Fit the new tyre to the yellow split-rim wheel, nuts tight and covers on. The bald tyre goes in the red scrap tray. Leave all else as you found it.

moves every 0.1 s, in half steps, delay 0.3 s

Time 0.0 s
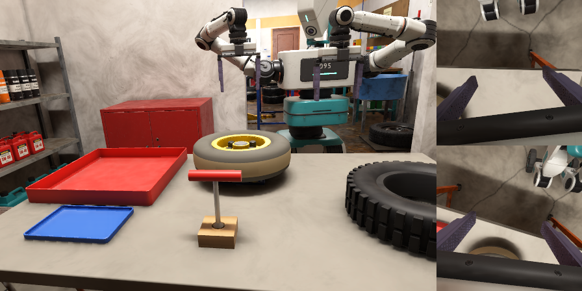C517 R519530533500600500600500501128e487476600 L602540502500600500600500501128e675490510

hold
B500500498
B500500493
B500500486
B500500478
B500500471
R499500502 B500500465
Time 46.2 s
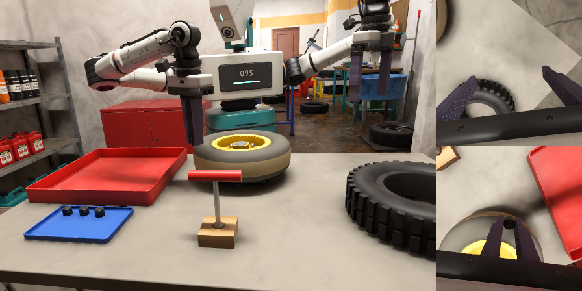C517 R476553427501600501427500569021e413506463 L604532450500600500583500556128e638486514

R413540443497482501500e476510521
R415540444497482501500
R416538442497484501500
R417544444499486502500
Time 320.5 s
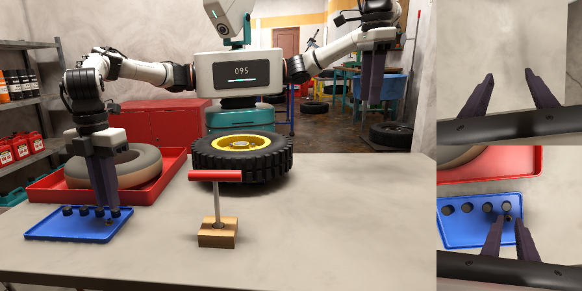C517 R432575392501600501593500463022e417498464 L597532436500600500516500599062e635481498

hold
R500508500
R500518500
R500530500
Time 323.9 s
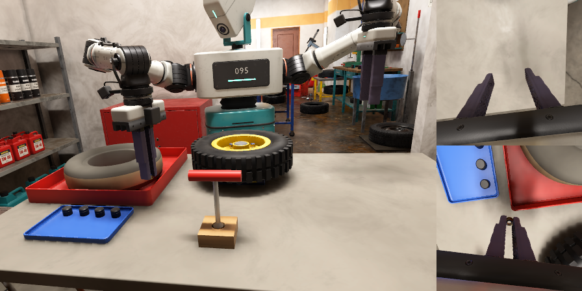C517 R456563409500600499524501597012e412491470 L597532436500600500516500599062e635481498

R547478534503392499500e505496498
R547478534501392498500e509496495
R548480537500394500500e509496495
R550482537500394500500e511496494
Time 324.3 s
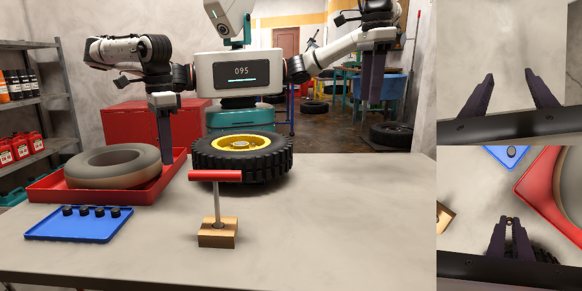C517 R467558417500600500444500583012e413490470 L597532436500600500516500599062e635481498

R551488538502394501500e515498491
R553490539502394501500e518500488
R556494542501396498500e521502485
R559498546501396498500e524502484
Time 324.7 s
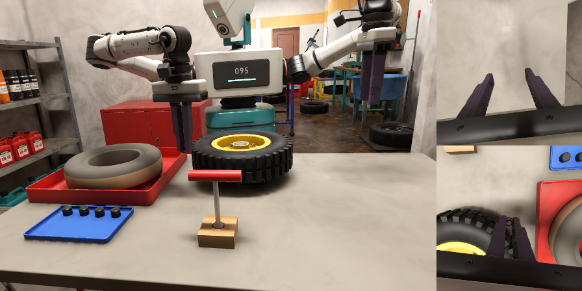C517 R478554426500600500401500515012e416489468 L597532436500600500516500599062e635482498

R565500548500400500500e532500481
R570502550502406501500e540500477
R567514549503420499500e540506477
R556528542501440498500
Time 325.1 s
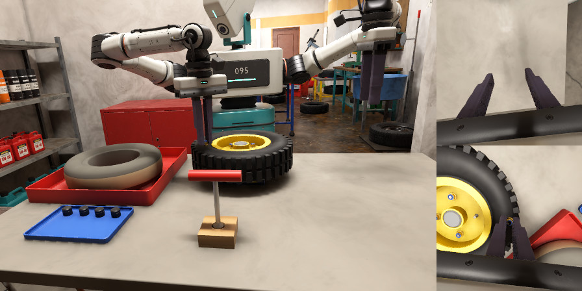C517 R489553435500600500415500447012e420489466 L597532436500600500516500599062e635481498

R534534527501468498500
R513530510
R502518501
R500506500
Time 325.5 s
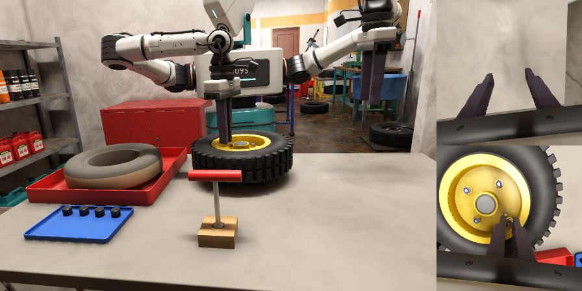C517 R503558445500600500455500410012e430491460 L597532436500600500516500599062e635481498

hold
hold
R500508500500490500500
R500516500500482500500
R500518500500488500500
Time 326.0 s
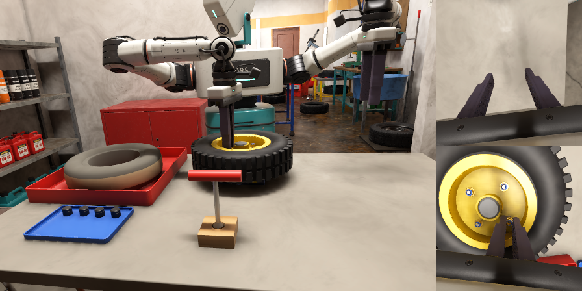C517 R503561445500600500455500410012e430492460 L597532436500600500516500599062e635481498

R500516500500500500500
R500510500500530500500e501492503
R500504500500564500500
R500502500500590500500
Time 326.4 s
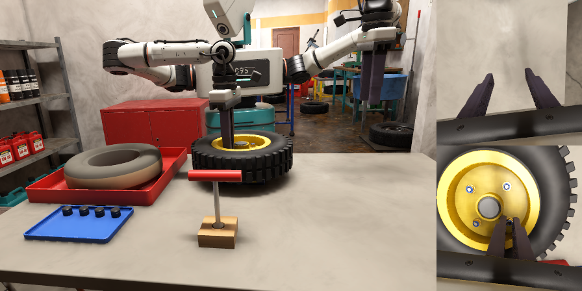C517 R503564445500600500463500407012e429495459 L597532436500600500516500599062e635481498

R500502500500606500500e503486503
R500502500500612500500
R501502498500614500500e504478506
R501502498500614500500
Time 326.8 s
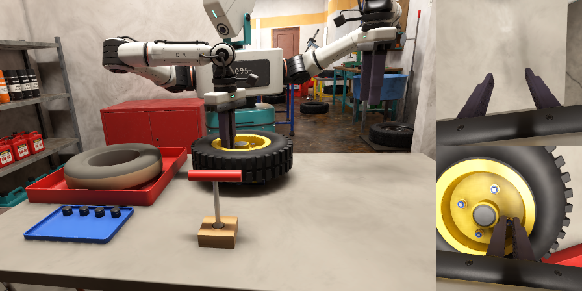C517 R503565445500600500427500431012e430493460 L597532436500600500516500599062e635482498

R500502500500614500500
R500502500500614500500e507482505
R500502500500614500500
R500502500500612500500e508476507
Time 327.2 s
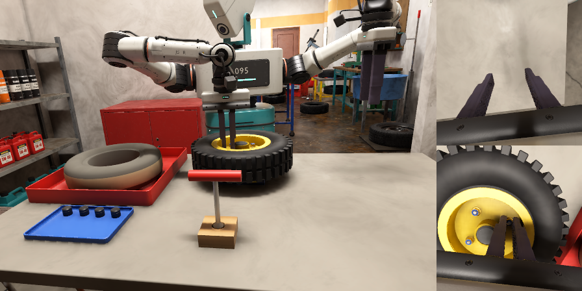C517 R503565445500600500401500511012e430488461 L597532436500600500516500599062e635481498

R500502500502612501500
R500502500502614501500e510476508
R500502500500614500500
R500502500500614500500e510476508
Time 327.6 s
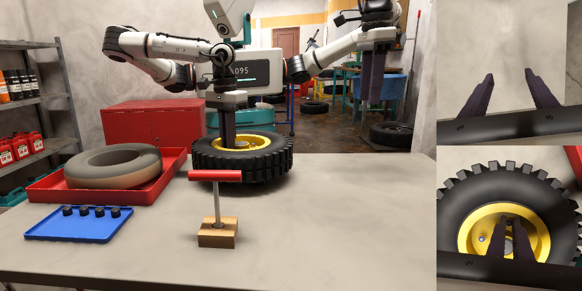C517 R503565445500600500454500589012e431483463 L597532436500600500516500599062e635481498

R500502500500614500500
R500502500500614500500e513474512
R500502500500614500500
R500502500500612500500e516470513
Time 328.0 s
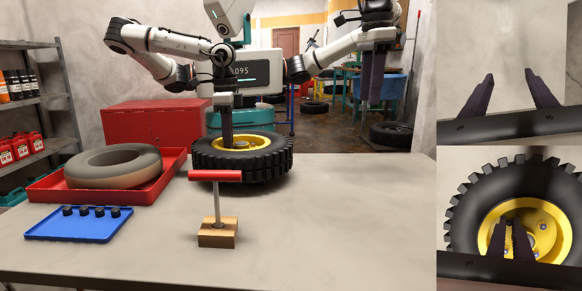C517 R503565445500600500539500592012e433477465 L597532436500600500516500599062e635481498

R500502500500612500500
R500502500500614500500e519470516
R500502500501614498500
R500502500500614500500
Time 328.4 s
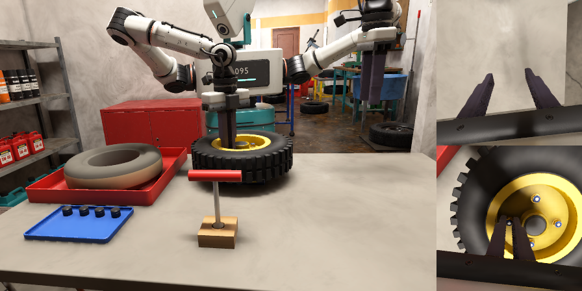C517 R503565445500600500592500539012e436472467 L597532436500600500516500599062e635481498

R500502500500614500500e512484507
R500502500500614500500e502498501
R500502500500610500500
R500502500500596500500
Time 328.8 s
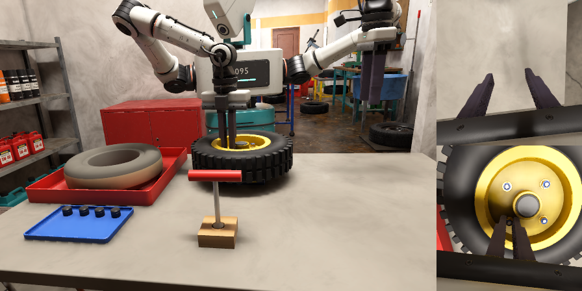C517 R503565445500600500583500444012e440466471 L597532436500600500516500599062e635481498

R500500500500576500500
R501498498500544500500
R500494500
R500492500
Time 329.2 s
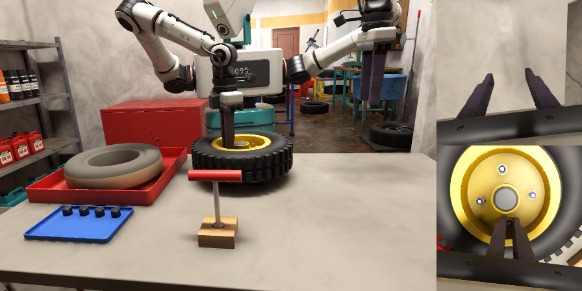C517 R503565445500600500520500402012e442463473 L597532436500600500516500599062e635482498

hold
hold
R500500500
hold
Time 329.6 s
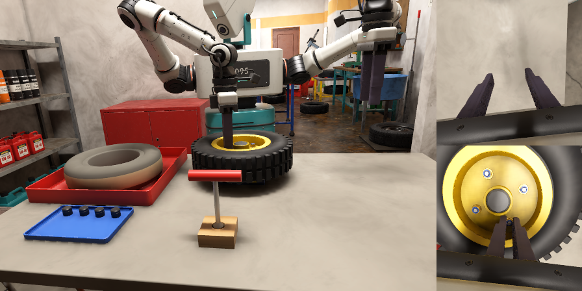C517 R503565445500600500508500400012e443462473 L597532436500600500516500599062e635482498

hold
hold
R499500502500500500510
R499500502500500500503
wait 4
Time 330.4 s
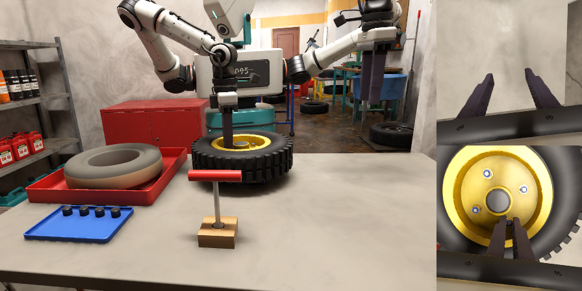C517 R503565445500600500508500400012e443463473 L597532436500600500516500599062e635482498

hold
hold
R501486498
R501470498
R501452498
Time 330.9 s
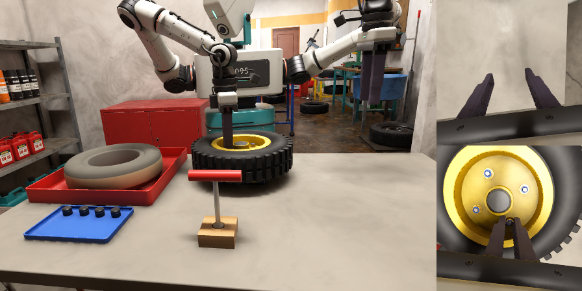C517 R503565446500600500508500400015e443463473 L597532436500600500516500599062e635482498

R500438500
R500432500
R500436500500500500500e495480524
R500452500
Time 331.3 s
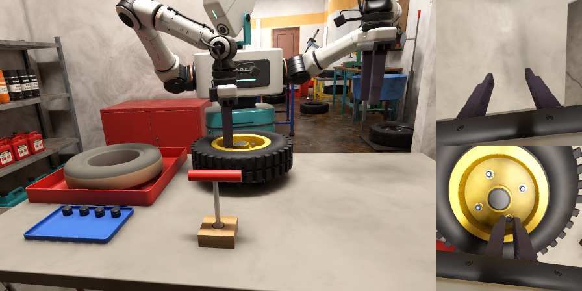C517 R503558445500600500508500400015e441461475 L597532436500600500516500599062e635482498

R499472502
R500488500
hold
hold
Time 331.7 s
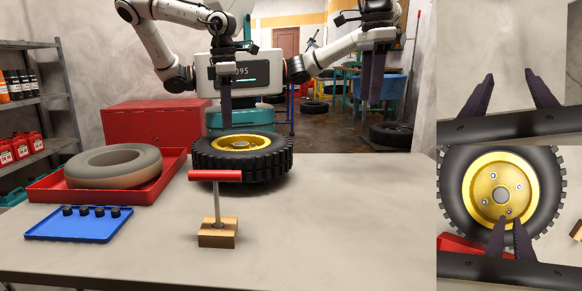C517 R503544445500600500508500400015e439457480 L597532436500600500516500599062e635482498

R500500500 B500500501
B499500507
B496500520
R502500501 B493500534
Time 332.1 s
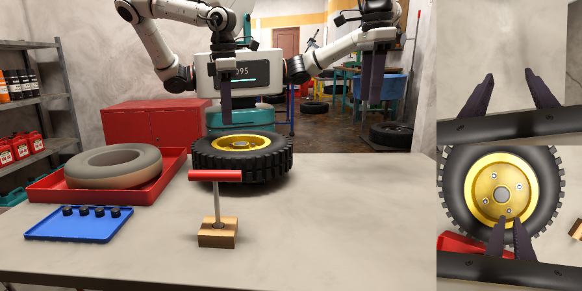C517 R503543445500600500508500400015e439457480 L597532436500600500516500599062e635482498

L503500503 B491500546
L503500503 B490499557
R502500501 B488499565
B487499569
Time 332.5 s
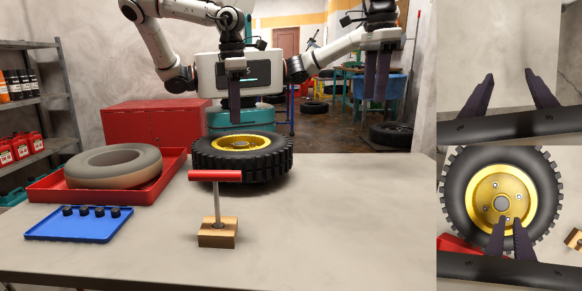C517 R513543447500600500518500402015e446457475 L607532447500600500507500600062e639482513

B486499571
B487499571
B488499567
L500500500 B489500561
